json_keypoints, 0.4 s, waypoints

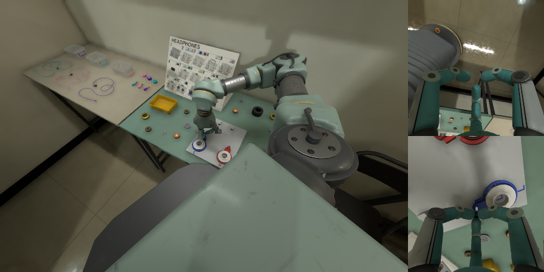R 366 -303 42, 0 0 -100, 56 83 0, 9, tips 0 -12 133, 11 6 133, -11 7 132. L 314 370 199, 0 0 -100, 42 91 0, 22, tips 0 19 133, 17 -10 132, -17 -9 133. Base. Head -41 55. Camera 78 -47 583, 42 -37 -82, -66 -75 0
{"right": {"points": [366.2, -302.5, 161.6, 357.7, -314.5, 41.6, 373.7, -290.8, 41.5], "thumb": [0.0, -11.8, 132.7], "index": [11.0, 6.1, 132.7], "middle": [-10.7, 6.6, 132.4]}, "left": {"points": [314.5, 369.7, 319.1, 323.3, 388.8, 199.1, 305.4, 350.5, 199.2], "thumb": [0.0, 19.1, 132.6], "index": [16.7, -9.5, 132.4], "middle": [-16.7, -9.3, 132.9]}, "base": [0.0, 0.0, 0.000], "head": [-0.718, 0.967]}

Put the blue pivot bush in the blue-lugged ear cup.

{"right": {"points": [365.6, -303.0, 149.3, 359.7, -311.4, 29.4, 370.9, -294.8, 29.3], "thumb": [0.0, -0.3, 124.2], "index": [-4.5, -2.5, 120.1], "middle": [3.8, -1.8, 120.8]}, "left": {"points": [314.5, 369.9, 319.0, 323.3, 389.0, 199.0, 305.3, 350.7, 199.1], "thumb": [0.0, 18.1, 132.7], "index": [16.8, -9.6, 132.4], "middle": [-16.4, -9.1, 132.8]}, "base": [0.0, 0.1, 0.000], "head": [-0.716, 0.967]}
